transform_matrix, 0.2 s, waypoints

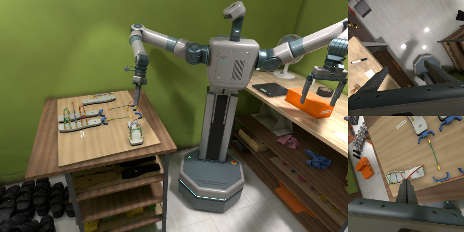R 331 -560 189, 34 -9 -94, -94 1 -34, 2. L 472 381 370, 0 0 -100, 0 -100 0, 128. Base. Camera 1527 -204 833, -86 -8 -51, -12 99 4
right matrix: -0.036 -0.940 0.340 0.331 -0.996 0.006 -0.089 -0.560 0.081 -0.342 -0.936 0.189; gripper: 0.002
left matrix: 1.000 0.001 -0.001 0.472 0.001 -1.000 0.000 0.381 -0.001 0.000 -1.000 0.370; gripper: 0.128
base: 0.000 0.000 0.000

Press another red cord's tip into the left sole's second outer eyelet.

right matrix: -0.156 -0.906 0.394 0.368 -0.981 0.095 -0.170 -0.537 0.116 -0.413 -0.903 0.162; gripper: 0.000
